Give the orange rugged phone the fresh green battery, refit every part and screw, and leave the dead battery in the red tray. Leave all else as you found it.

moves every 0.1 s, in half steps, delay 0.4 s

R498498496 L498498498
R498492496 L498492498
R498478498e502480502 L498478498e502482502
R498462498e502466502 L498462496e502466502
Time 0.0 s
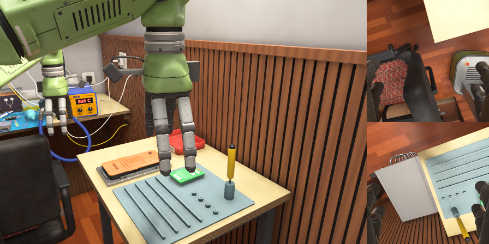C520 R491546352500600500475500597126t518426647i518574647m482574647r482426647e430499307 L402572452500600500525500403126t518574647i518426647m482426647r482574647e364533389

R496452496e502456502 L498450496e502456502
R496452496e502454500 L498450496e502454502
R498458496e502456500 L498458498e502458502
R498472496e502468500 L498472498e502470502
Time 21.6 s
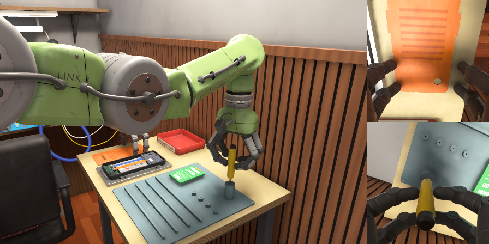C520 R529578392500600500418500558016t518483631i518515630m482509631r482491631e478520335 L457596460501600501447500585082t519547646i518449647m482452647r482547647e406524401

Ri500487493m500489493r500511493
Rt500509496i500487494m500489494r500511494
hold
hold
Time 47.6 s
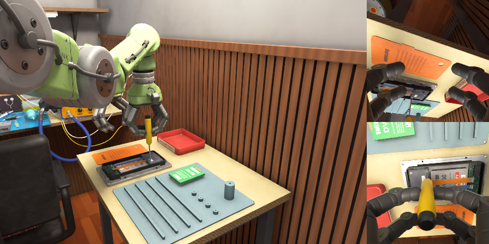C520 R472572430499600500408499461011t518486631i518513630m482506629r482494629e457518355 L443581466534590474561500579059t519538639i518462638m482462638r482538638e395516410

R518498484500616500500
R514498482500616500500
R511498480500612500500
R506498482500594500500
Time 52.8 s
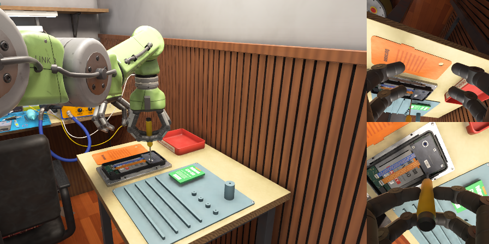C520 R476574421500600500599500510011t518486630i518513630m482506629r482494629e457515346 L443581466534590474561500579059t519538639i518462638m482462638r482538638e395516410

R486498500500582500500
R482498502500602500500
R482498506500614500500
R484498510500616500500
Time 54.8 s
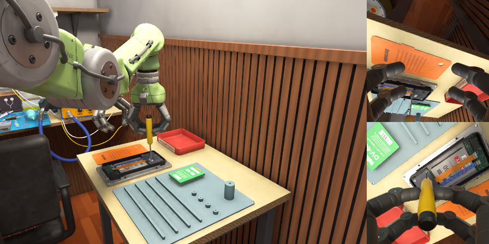C520 R476572431500600500403500523011t518486630i518513630m482506629r482494629e459520356 L443581466534590474561500579059t519538639i518462638m482462638r482538638e395516410

R506498482500594500500
R504500486500570500500
R502498490500540500500
hold
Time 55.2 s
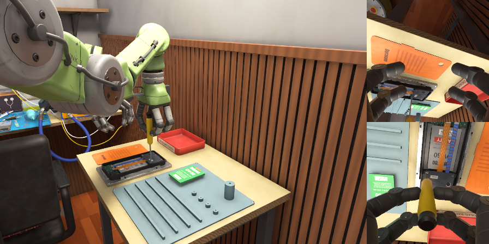C520 R479572429500600500444500583011t518486630i518513630m482506629r482494629e460522354 L443581466534590474561500579059t519538639i518462638m482462638r482538638e395516410

hold
hold
hold
R498498496500500500500
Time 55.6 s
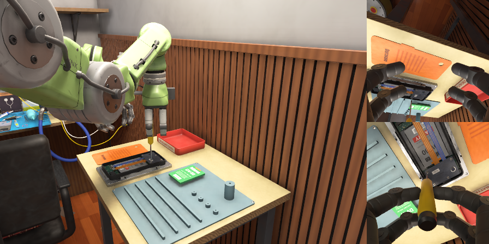C520 R480572426500600500494500600011t518486630i518513630m482506629r482494629e460524353 L443581466534590474561500579059t519538639i518462638m482462638r482538638e395516410

hold
R500498498
R500498498
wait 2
R500500498
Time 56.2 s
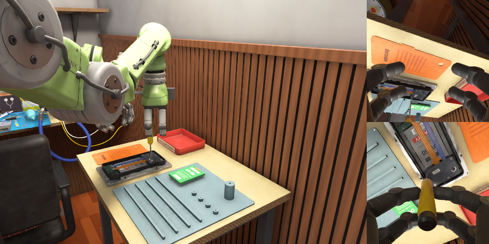C520 R480572426500600500495500600011t518486630i518513630m482506629r482494629e460524353 L443581466534590474561500579059t519538639i518462638m482462638r482538638e395516410

R500504500
R500506500
R500504498
R500502496
R500502496
hold
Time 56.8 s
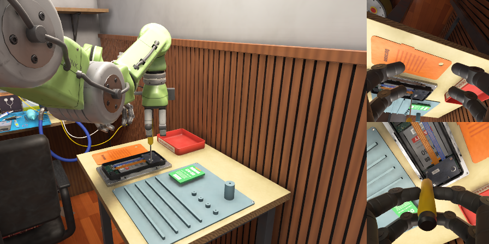C520 R480573427500600500495500600011t518486630i518513630m482506629r482494629e460524353 L443581466534590474561500579059t519538639i518462638m482462638r482538638e395516410

hold
R500496498e500510504 Le502510502
R500492498
R500488498
R500488498
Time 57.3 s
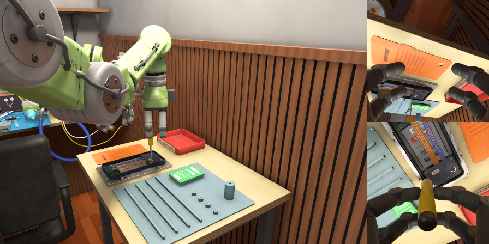C520 R480574427500600500495500600011t518486630i518513630m482506629r482494629e460524353 L443581466534590474561500579059t519538639i518462638m482462638r482538638e395516410

hold
hold
R500498496
hold
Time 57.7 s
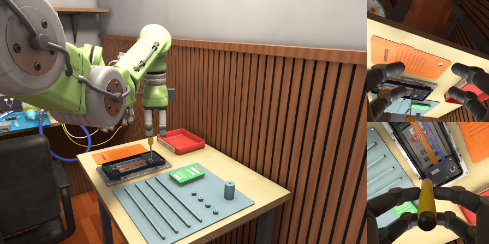C520 R480572427500600500495500600011t518486630i518513630m482506629r482494629e460525353 L443581466534590474561500579059t519538639i518462638m482462638r482538638e395517410

hold
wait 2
R498502496
R496504496
R498504496
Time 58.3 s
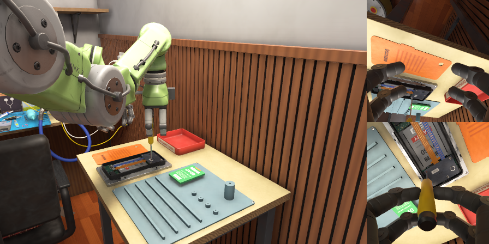C520 R480572427500600500495500600011t518486630i518513630m482506629r482494629e460525353 L443581466534590474561500579059t519538639i518462638m482462638r482538638e395517410

R500504496
R500504498
R500504498
hold
hold
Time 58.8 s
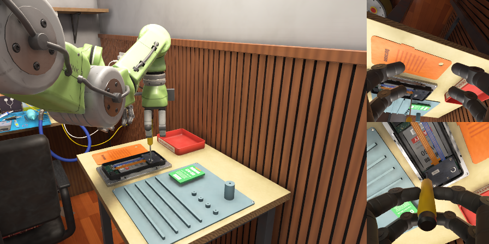C520 R480573427500600500495500600011t518486630i518513630m482506629r482494629e460526353 L443581466534590474561500579059t519538639i518462638m482462638r482538638e395517410

R496500500500474500500
R494500504500444500500
R492500508500414500500
R490500510500394500500
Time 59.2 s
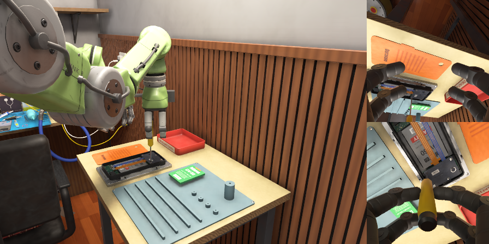C520 R480574427500600500495500600011t518486630i518513630m482506629r482494629e460526353 L443581466534590474561500579059t519538639i518462638m482462638r482538638e395517410

R486500510502386500500
R484500508502384500500
R482500504500382500500
R482500500500382500500
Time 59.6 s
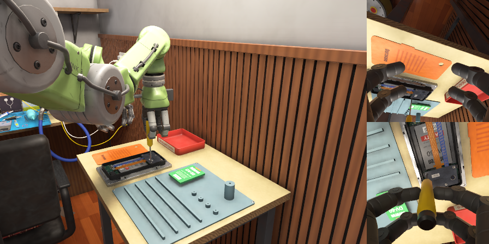C520 R479574428500600500450500587011t518486630i518513630m482506629r482494629e460524355 L443581466534590474561500579059t519538639i518462638m482462638r482538638e395517410

R482500496502382500500
R482500492502382500500
R482500488500382500500
R484500486500382500500
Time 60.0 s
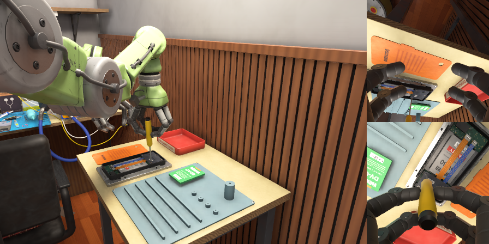C520 R476574430500600500404500529011t518486630i518513630m482506629r482494629e459522356 L443581466534590474561500579059t519538639i518462638m482462638r482538638e395517410

R488500484500382500500
R493500480500384500500
R497500478500382500500
R499500478500382500500
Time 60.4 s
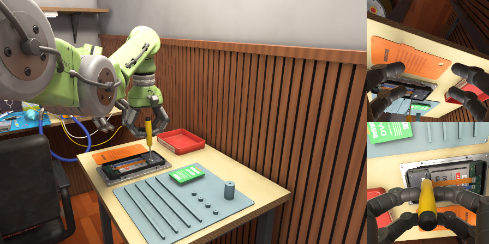C520 R472574429500600500416500446011t518486630i518513630m482506629r482494629e457522354 L443581466534590474561500579059t519538639i518462638m482462638r482538638e395517410

R503500480500382500500
R509500480500382502500
R512500482500382502500
R514500484500384500500
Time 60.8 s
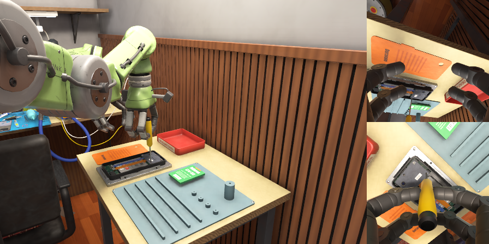C520 R470574426500600500486500401011t518486630i518513630m482506629r482494629e455521351 L443581466534590474561500579059t519538639i518462638m482462638r482538638e395517410

R516500488500384500500
R516500492500386500500
R514500496500402500500
R510500496500430500500
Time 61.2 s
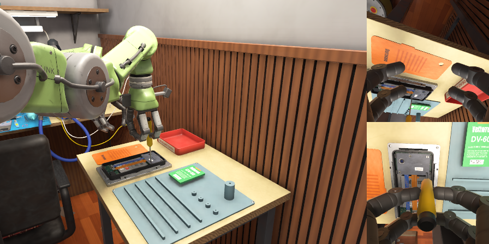C520 R472574422500600500567500426011t518486630i518513630m482506629r482494629e456520347 L443581466534590474561500579059t519538639i518462638m482462638r482538638e395517410

R504496496500470500500e504484502 Le502502502
R500494496500504500500
R498492498500512500500
R498492498500510500500
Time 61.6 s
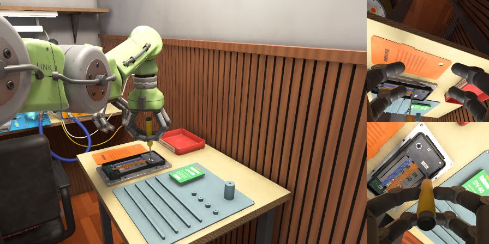C520 R475574421500600500600500496011t518486630i518513630m482506629r482494629e457517346 L443581466534590474561500579059t519538639i518462638m482462638r482538638e395517410

R496492498500526500500
R490496498500554500500
R486498500500582500500
R482498502500604500500
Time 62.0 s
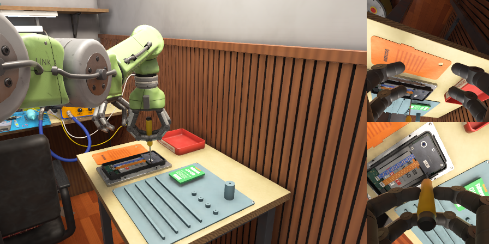C520 R475573421500600500600500505011t518486630i518513630m482506629r482494629e457515346 L443581466534590474561500579059t519538639i518462638m482462638r482538638e395518410

R482498506502614500500
R484498510502614500500
R488496512500614500500
R492498514500616500500
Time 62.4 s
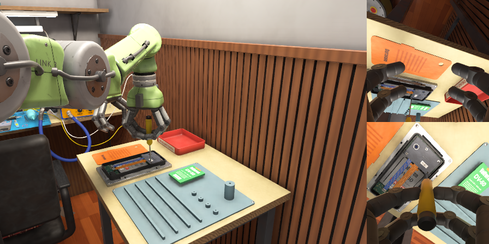C520 R474573421500600499595500469011t518486630i518513630m482506629r482494629e456516346 L443581466534590474561500579059t519538639i518462638m482462638r482538638e395518410

R496498516500616500500
R498498516500616500500
R504496516500614500500
R508498516500614500500
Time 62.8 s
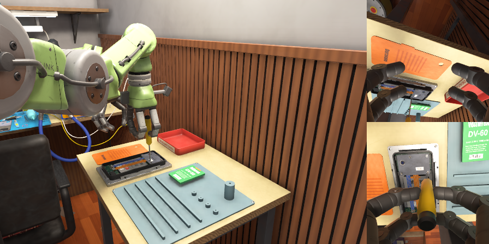C520 R470572424500600500541500409011t518486630i518513630m482506629r482494629e455519348 L443581466534590474561500579059t519538639i518462638m482462638r482538638e395518410

R512498514500616500500
R514498510502616500500
R516496506502616498500
R518496502500616500500
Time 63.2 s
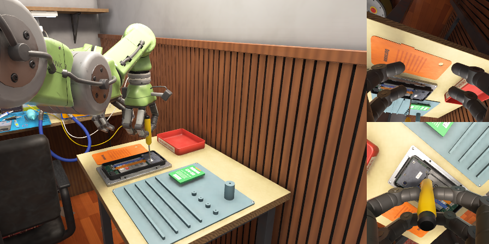C520 R470572428500600500459499409011t518486630i518513630m482506629r482494629e456520352 L443581466534590474561500579059t519538639i518462638m482462638r482538638e395518410

R520498499500616500500
R520498495500616500500
R518498490500614500500
R518496486500614500500
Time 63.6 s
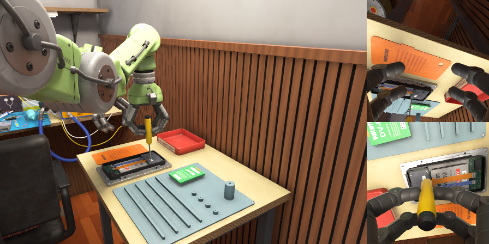C520 R473572431500600500404500471011t518486630i518513630m482506629r482494629e457521355 L443581466534590474561500579059t519538639i518462638m482462638r482538638e395518410

R516498482500616500500
R513498480500612500500
R506498482500594500500
R504498486500570500500
